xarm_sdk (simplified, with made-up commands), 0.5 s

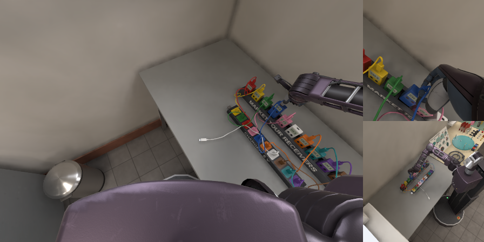R 450 -428 932, 4 4 -100, 49 -87 -2, 0, tips 14 29 90, 16 45 92, 6 38 53, -9 35 47, -18 35 43. Base. Head 0 63. Camera 114 -3 1432, 45 0 -89, 0 -100 0
arm.set_servo_cartesian([450.3, -427.9, 931.9, -179.0, -3.1, 29.3])
arm.set_gripper_position(4)
arm.move_thumb(14.4, 28.6, 90.3)
arm.move_index(15.7, 45.1, 91.8)
arm.move_middle(5.7, 38.0, 52.9)
arm.move_ring(-8.7, 35.2, 46.9)
arm.move_little(-18.3, 35.1, 43.1)
base.move(0.0, 0.0, 0.0)
head.move(0.0, 63.0)

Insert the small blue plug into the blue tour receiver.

arm.set_servo_cartesian([450.2, -427.9, 927.1, -179.0, -3.1, 29.3])
arm.set_gripper_position(0)
arm.move_thumb(15.4, 35.7, 87.0)
arm.move_index(16.9, 37.5, 86.7)
arm.move_middle(5.7, 38.0, 52.8)
arm.move_ring(-8.9, 35.4, 46.6)
arm.move_little(-18.0, 35.2, 43.2)
base.move(0.1, -0.1, 0.0)
head.move(0.1, 62.9)
